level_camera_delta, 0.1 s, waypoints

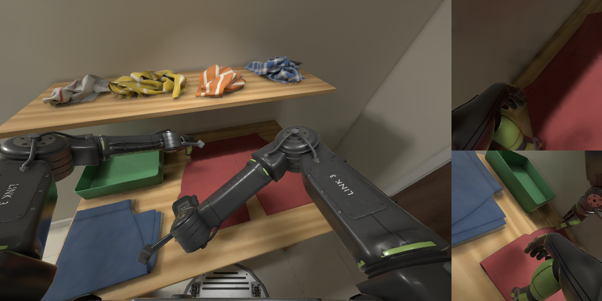R -126 530 187, 7 100 5, -55 0 84, 67, tips 15 6 125, 21 88 126, 4 88 125, -12 89 122, -28 90 109. L -168 547 512, 2 100 8, -9 9 -99, 68, tips 15 -5 124, 21 -88 126, 4 -88 125, -12 -89 122, -28 -91 109. Base. Head 0 46. Camera 605, 0 72 69, 100 0 0

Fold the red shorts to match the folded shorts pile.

R498502500501501501501t500500500i500501500m500499500r500500500l500500500 L500502504t501500500i500500500m500500500r500499500l500499500 B500500500
